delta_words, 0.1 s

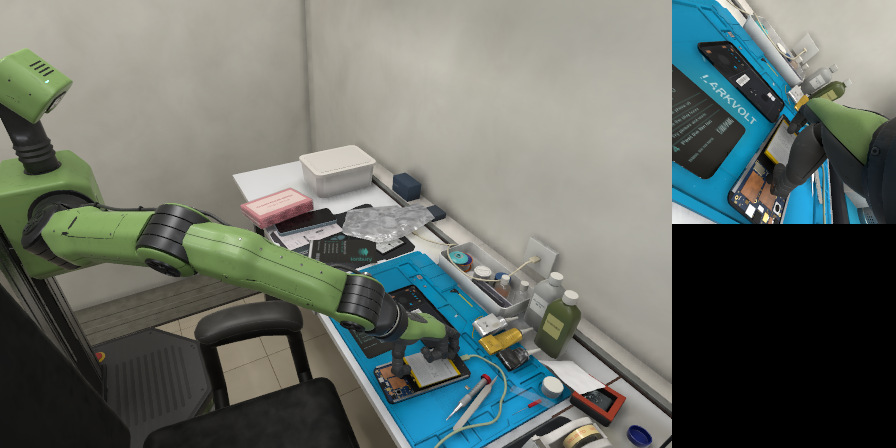R 151 625 471, 18 97 -17, 88 -8 48, 62, tips 14 13 110, 16 81 110, 2 100 121, -10 40 66. Camera 1393, 0 56 83, 100 1 0

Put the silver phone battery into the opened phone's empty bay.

R down 2 tipaway 0 close 15t499502499i500500500m501492500r500500500
